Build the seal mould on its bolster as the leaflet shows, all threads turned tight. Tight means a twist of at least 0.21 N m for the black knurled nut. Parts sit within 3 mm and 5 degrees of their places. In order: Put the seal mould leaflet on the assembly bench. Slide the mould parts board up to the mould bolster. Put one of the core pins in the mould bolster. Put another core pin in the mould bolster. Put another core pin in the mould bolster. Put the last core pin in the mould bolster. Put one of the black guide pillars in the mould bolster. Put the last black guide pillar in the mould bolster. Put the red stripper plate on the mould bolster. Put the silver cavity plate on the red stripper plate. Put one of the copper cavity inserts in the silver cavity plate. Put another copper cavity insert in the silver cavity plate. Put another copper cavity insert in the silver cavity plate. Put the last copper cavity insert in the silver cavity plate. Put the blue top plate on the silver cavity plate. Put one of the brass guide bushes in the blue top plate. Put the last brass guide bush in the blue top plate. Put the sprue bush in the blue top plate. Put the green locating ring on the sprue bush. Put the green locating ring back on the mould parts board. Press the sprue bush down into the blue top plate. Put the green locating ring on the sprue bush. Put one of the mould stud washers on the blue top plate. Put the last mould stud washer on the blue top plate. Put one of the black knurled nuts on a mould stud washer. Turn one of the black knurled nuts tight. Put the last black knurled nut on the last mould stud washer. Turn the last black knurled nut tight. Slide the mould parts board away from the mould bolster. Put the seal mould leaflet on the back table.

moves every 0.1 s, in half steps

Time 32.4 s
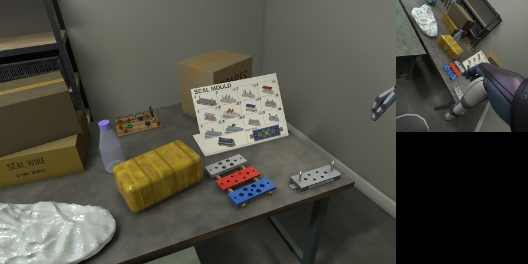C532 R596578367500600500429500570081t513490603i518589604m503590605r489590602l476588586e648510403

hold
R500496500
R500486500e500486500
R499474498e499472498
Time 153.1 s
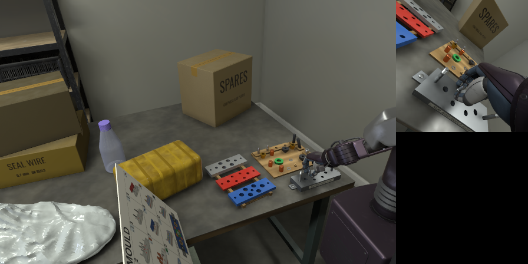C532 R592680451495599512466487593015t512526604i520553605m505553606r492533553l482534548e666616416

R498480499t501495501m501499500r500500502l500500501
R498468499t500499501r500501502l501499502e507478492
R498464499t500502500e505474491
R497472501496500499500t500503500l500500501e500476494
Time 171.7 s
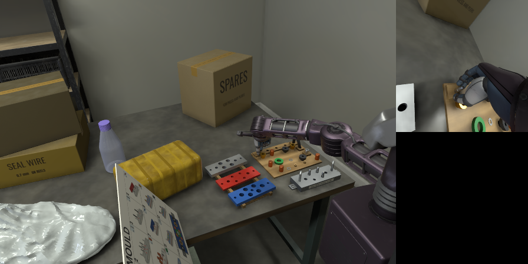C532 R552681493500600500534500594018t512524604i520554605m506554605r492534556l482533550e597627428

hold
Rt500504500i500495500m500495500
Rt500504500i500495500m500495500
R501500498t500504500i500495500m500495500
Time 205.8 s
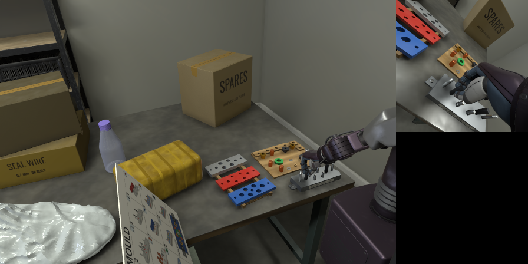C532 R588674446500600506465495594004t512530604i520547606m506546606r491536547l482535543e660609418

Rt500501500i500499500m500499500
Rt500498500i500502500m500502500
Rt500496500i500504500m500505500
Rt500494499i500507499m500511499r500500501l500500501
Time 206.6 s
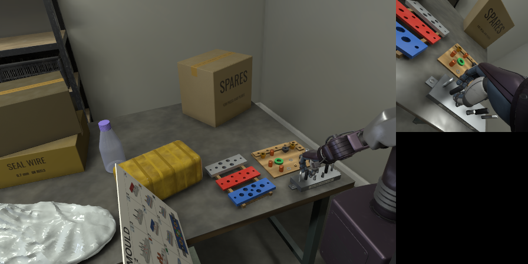C532 R588674446500600506465495594019t512523604i520555606m506555605r492534552l482533547e660609418

Rr500499503
Rl500500501
Rr500500502l500500501
Rl500500501
R498496499l500500501
R494478500l500500501e499480496
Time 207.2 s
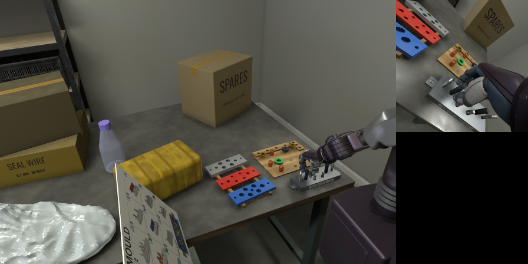C532 R587674446500600506465495594019t512524604i520555606m506555605r492534555l482532549e660609418

R487460500t500498501i500502500m500502500e494468494
R470458501l500500501e478468501
R456470504500498500500t500496500i500504500m500505500e463476511
R448486506
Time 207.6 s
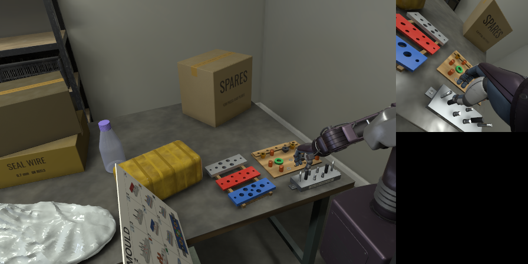C532 R581667447500600506464495593025t512521605i520558606m506558605r492534555l482532550e655603419

R443496506498496499500t501496500i500504500m500504500
R439504505498496499500t501496500i500504500m500504500
R434510508497496501500t500495500i500505500m500504500
R434512508497496501500t500495500i500505500m500504500
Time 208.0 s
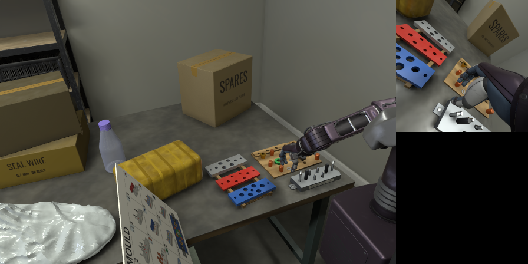C532 R568668449500600504462497592035t513516605i520563606m506563606r492534555l482532550e644602424

R432512507t500496500m500504500e435504518
R433512505500496500500t500495500i500504500m500505500e434506516
R433512505500494500500t500496500i500504500e437508513
R432512507t500495500i500505500m500505500e437512511
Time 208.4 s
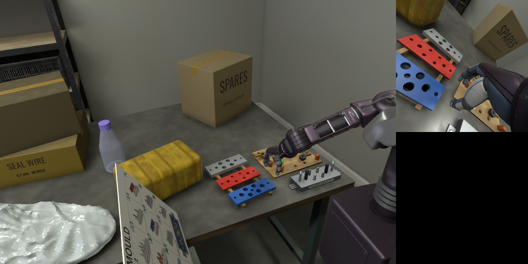C532 R555671450500600503459497591045t512511605i520568606m506568606r492534555l482532550e630604427

R432512507498496499500t500496500i500504500e438514509
R430512506498496499500t500495500i500505500m500505500e437514506
R432512507500496500500t500495500i499505500m500505500e440514503
R435512506499496502500t500494500i499505500m500505500e441518501
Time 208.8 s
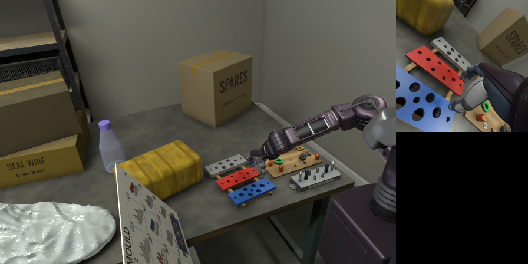C532 R542673452500600501457499590055t512506605i520574606m506574606r492534555l482532550e617607428

R435512506499496502500t500494500i500506500m499506500e439520499
R435512506498496499500t500495500
R439512505498496499500t500496500i500504500m500504500
R456514504
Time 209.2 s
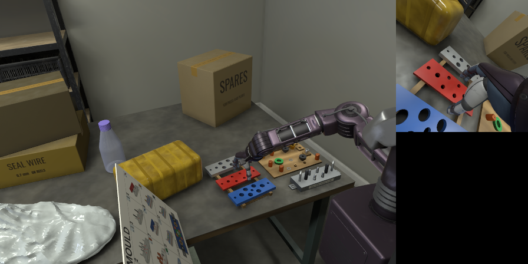C532 R528676453501600499454501589069t512499605i520580606m505580606r492534555l482532550e605611428

R474514502
R487510500
R494506500
hold
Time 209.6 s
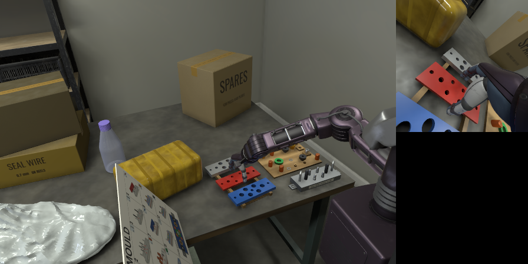C532 R525678454500600500454500589070t512498605i520581606m506581606r492534555l482532550e601614427

hold
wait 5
R498510499
R500520500
R500520500
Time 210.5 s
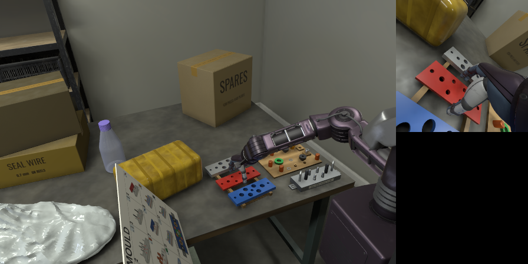C532 R525680454500600500454500589070t512498605i520581606m506581606r492534555l482532550e601615427

R500514500
hold
R499504497
hold
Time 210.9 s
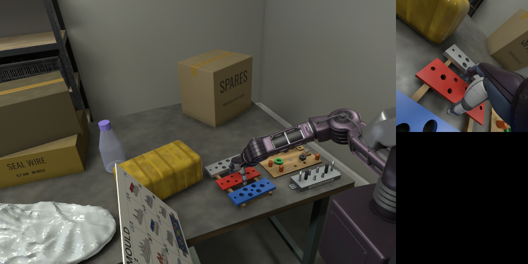C532 R526682454500600500454500589070t512498605i520581606m506581606r492534555l482532550e601616428

Rt500504500i500497500m500496500
hold
Ri500497500m500496500
Rt500503500i500497500m500495500
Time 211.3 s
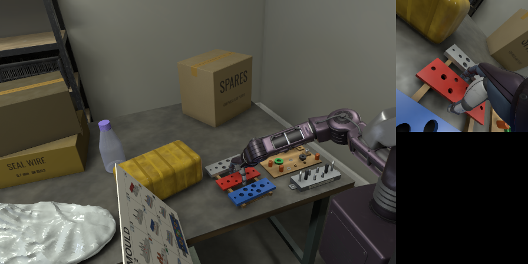C532 R525683454500600500454500589063t512502605i520578606m506577606r492534555l482532550e601617428

Rt500503500m500495500
Rt500503500i500497500m500495500
Rt500503500m500495500
Rt500503500i500498500m500500499
Rt500498500i500497500
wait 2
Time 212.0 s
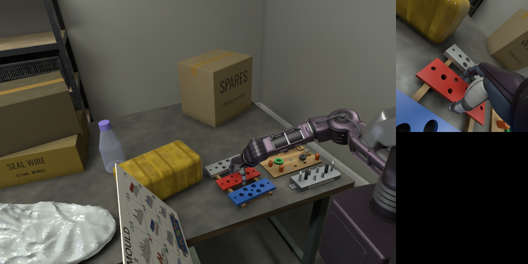C532 R525683454500600500454500589058t512503605i520573606m506573605r492534555l482532550e601617428

Rt501514500i500496500m500493500r500500499l501501499
Rt502529496i499489499m499486498r500500498l501501498
Rt503540491i499482498m499481496
Ri499482498r500500498l501500498
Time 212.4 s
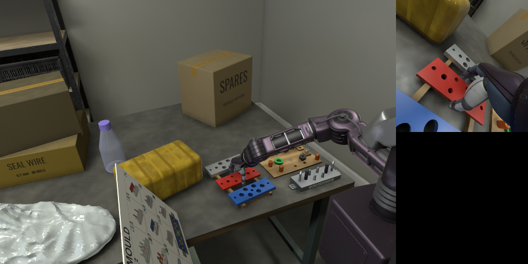C532 R525683454500600500454500589052t513507605i520572606m505572605r492534553l483533547e601617428

Rt503539489i499479497m500479495r500500498l500500498
Rr500500498
Rt502538489r500500498l500500498
hold
R501496498r500500498l500501498
R509480497
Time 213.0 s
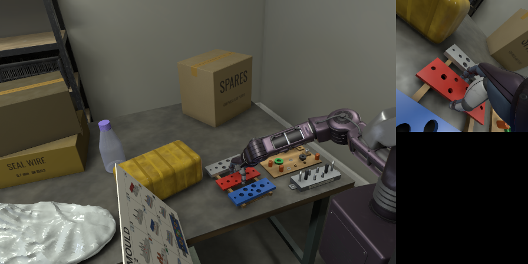C532 R525683454500600500454500589052t512507605i520572606m506572605r492534550l482533545e601616428

R522466497r500501498l500501498e525468500
R556460496500502500500
R589462494500504500500
R609466494500506500500r500501499l500501499
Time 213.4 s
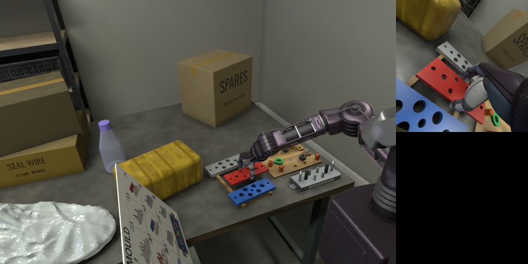C532 R536676454500600500455500590052t512507605i520572606m506572605r492535548l482534543e612610429

R612470493500506500500e607468496
R613472491500506500500e608470487
R613472491501506498500e606474480
R612474493499506497500t504539490r499501499e608484475
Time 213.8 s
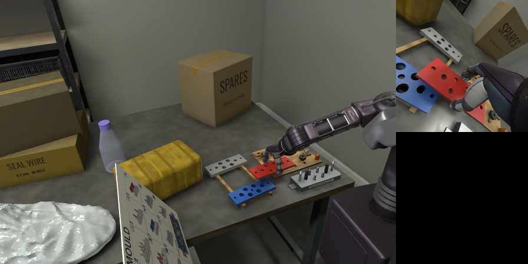C532 R560670452500600501459499591052t512507605i520571606m506572605r492535548l482535542e634604426

R612474493499506497500e608486467
R614472492498506499500e609490456
R613472491500506500500e608496448
R606482493501506498500e598506446
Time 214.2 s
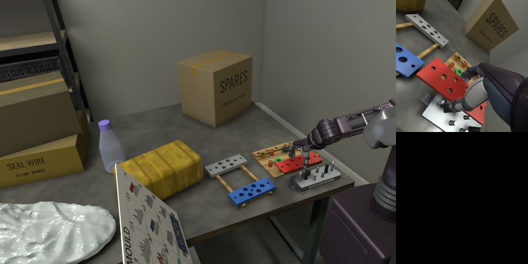C532 R583665451499600500463500593052t513507605i520571606m506571605r491536547l482535542e657602418

R595494494499506497500e584516450
R565512494e558520467
R533524496e528520486
R509520499e507512498
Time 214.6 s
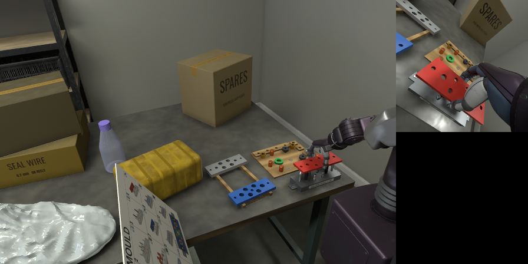C532 R597666450500600500466500594052t513507605i520571606m506571605r491536547l482535542e669606411

hold
hold
hold
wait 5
R499502497503500499500
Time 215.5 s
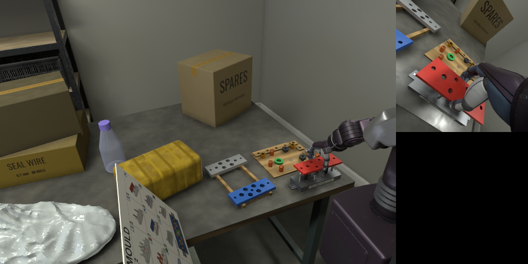C532 R598668450500600499466501594052t513507605i520571606m506571605r491536547l482535542e669606411

R499504497
R499506497
R499506497
R499506497
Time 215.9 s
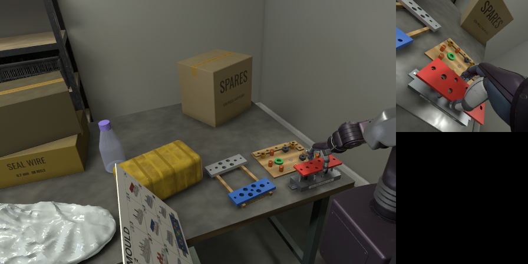C532 R598669450501600500466500594052t513507605i520571606m506571605r491536547l482535542e669607412

R498504499
R498502499
hold
hold
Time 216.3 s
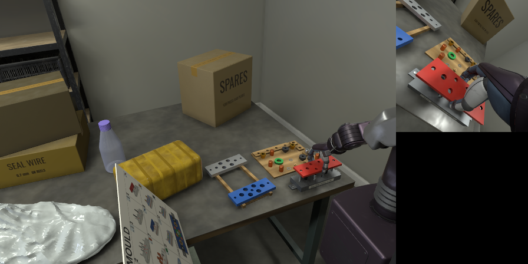C532 R598670450501600500466500594052t513507605i520571606m506571605r491536547l482535542e669608412

hold
R499506497
R499516497
R499520497
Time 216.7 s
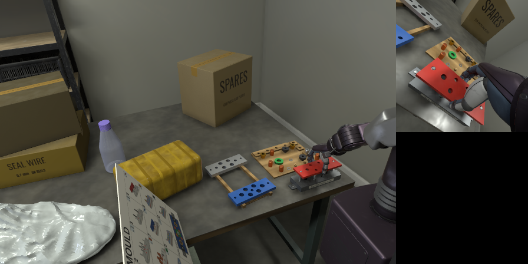C532 R598672450501600500466500594052t513507605i520571606m506571605r491536547l482535542e669609412

R498520499
R498520499
R499520497
R499520497
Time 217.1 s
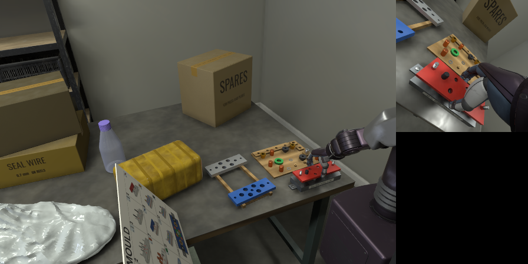C532 R598677450501600500466500594052t513507605i520571606m506571605r491536547l482535542e668611413

R499518497
R498516499
R498512499
hold
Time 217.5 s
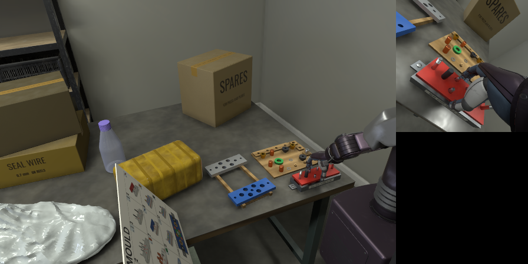C532 R598680450501600500466500594052t513507605i520571606m506571605r491536547l482535542e668613414

R499502497
hold
hold
hold
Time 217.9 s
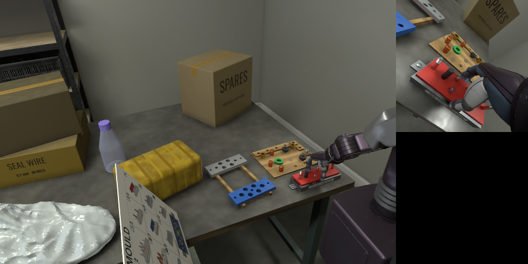C532 R598680450501600501466499594052t513507605i520571606m506571605r491536547l482535542e668614414

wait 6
R499502497
hold
hold
R501502498
hold
hold
hold
hold
R499502497
hold
hold
hold
R498502499
Re493492502
hold
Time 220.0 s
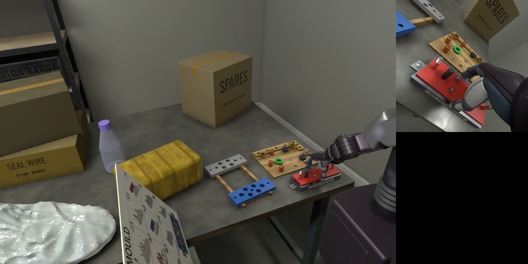C532 R598680450501600501466499594052t513507605i520571606m506571605r491536547l482535542e668613414

hold
R499502497
hold
hold
hold
R501502498
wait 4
R499502497
hold
hold
hold
R498502499
hold
hold
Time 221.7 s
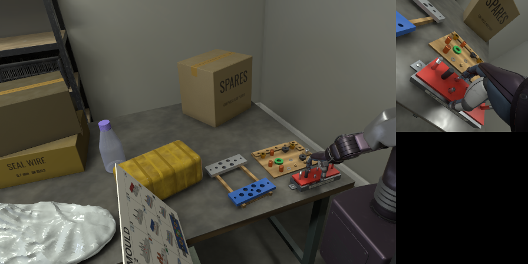C532 R598680450501600501466499594052t513507605i520571606m506571605r491536547l482535542e668613414

hold
R499502497
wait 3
R501502498
hold
hold
Rt502539489i498480497m499479494
R499502497
hold
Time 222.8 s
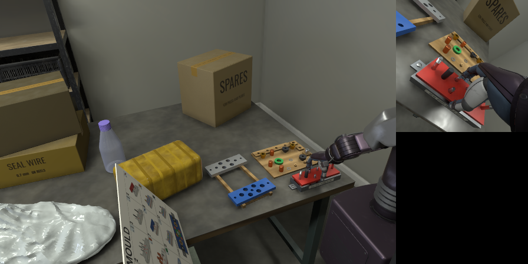C532 R598680450501600501466499594052t513507605i520571605m506571605r491536547l482535542e668613414

hold
Rt501521497i499490499m500489498
Rt501500500i501500500m500499500
Rt500498500i500502500m500502500
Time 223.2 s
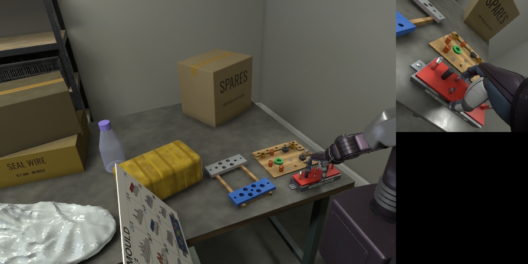C532 R598680450501600501466499594055t513505605i520572605m506572604r491536547l482535542e668613414

Rt500497500i500504500m500504500
R498500499t500489499i500511500m500511501r500500501l500500501
R498500499t500491499i500512499m500511500r501497503l501498504
Rt500496499i500508499m500504500r500499504l500499503
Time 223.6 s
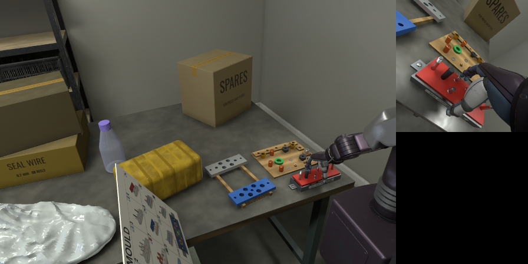C532 R598680450501600500466500594075t513496604i520584605m506582605r492534549l482534545e668613414

Rt500502500i500498500m500499500r500499503l501498505
Rr500501504l500500503
Ri500496500
Ri500498500l500500501
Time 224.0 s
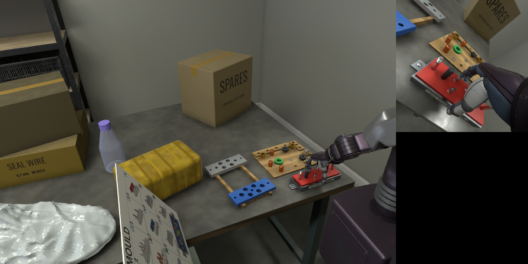C532 R598680450501600500466500594069t513498604i520580605m506580605r492535554l482533548e668613414

Rr500500502l501499502
hold
R498496499
R496478499r500499501
R491456501
R471436505t500501500
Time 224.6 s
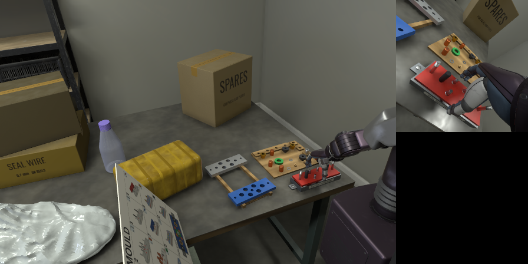C532 R597676451501600500466500594069t513498604i520579605m506580605r492534555l482533550e668610414

R447430514
R420450520501498498500
R403474525500494500500e411472540
R396498528500494500500t500499500e404486542
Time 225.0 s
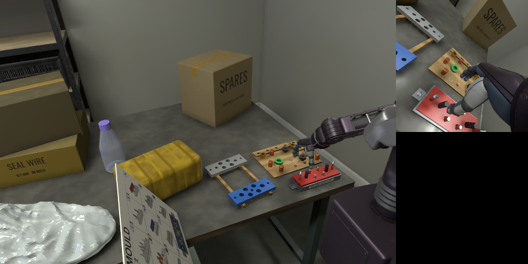C532 R582666454501600500464500593068t513499604i520579605m506580605r492534556l482533550e655603419

R396508528500494500500i500501500e403500539
R396514526e402510535
R396516526501496503500e402516528
R396516528501494503500e402522522
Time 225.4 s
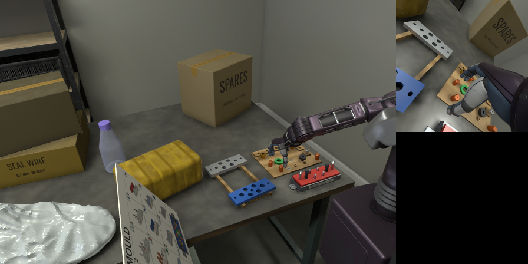C532 R561668460501600500461501592069t513498604i520580605m506580605r492534556l482533550e634604427

R396516528e404524514
R396516528502496501500e400528509
R396516526502494501500e402532503
R396516526501494503500e400536496
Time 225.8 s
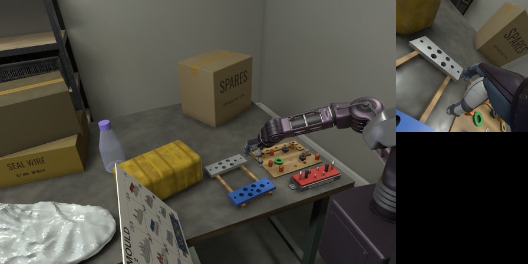C532 R540672466501600500457501591069t513498604i520580605m506580605r492534556l482533550e613610429

R398516527501496503500e400544490
R404514527502496501500e406558483
R416514523502496501500e414564480
R444516515e437550481
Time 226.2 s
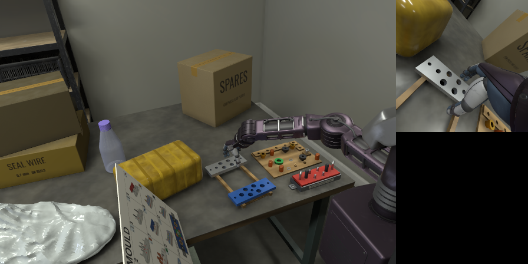C532 R520675472500600499455501589069t513498604i520580605m506580605r492534556l482533550e593620426

R470516509e465534486
R488512504e487524494
R495508503e494522498
hold
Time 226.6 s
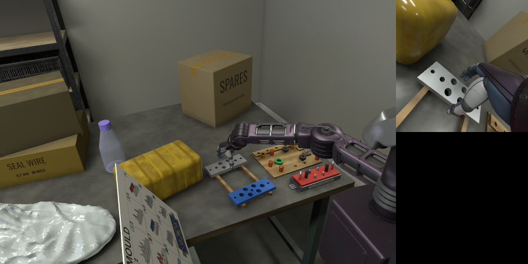C532 R515677473500600500454500589069t513498604i520580605m506580605r492534556l482533550e588626424

hold
hold
hold
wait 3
R499510502500498500500
